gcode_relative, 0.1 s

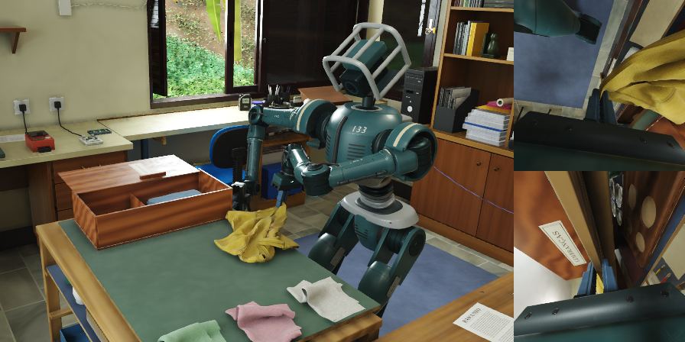R 350 -355 11, 87 49 -4, -4 0 -100, 12. L 210 -212 42, 13 -17 -98, 99 7 12, 3. Base. Camera 1321 1148 764, -56 -76 -32, -81 58 3

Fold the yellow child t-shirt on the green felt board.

T1 G91 G1 X5.8 Y-0.2 Z-0.2 A0.0 B0.0 C0.0 S6.3
T2 G91 G1 X0.0 Y0.0 Z0.0 A0.0 B0.0 C0.0 S0.0
M100 (base) -6.3 0.0 0.0
